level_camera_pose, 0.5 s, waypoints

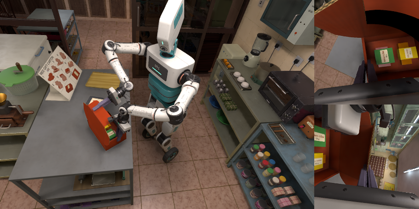R -312 840 742, -74 27 -62, -21 -96 -17, 2. L -168 1015 651, -20 96 -17, -64 0 77, 8. Base. Camera 1073, 7 71 70, 100 -9 0
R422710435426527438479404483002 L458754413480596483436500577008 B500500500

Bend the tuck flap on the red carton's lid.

R422710435426525438481403484050 L458754413480597483436500577034
